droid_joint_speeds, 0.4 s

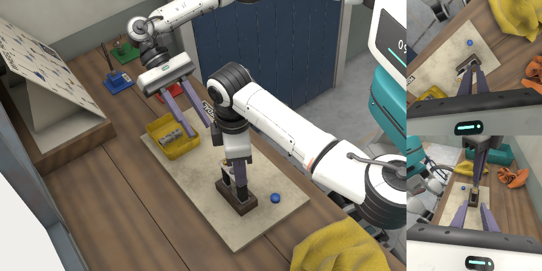R joints 95 30 -101 47 -29 90 -94, 555 -123 154, -25 75 -62, 95 33 0, 36. L joints 96 11 -83 74 -87 99 -129, 506 24 127, 0 0 -100, 21 98 0, 11. Torso joints 302. Camera 635 570 876, -8 -67 -73, -95 27 -14

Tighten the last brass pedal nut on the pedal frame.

[0.00, 0.00, 0.00, 0.00, 0.00, 0.00, 0.00, 0.72, 0.00, 0.00, 0.01, 0.00, 0.00, 0.01, -0.23, 1.00, 0.000]
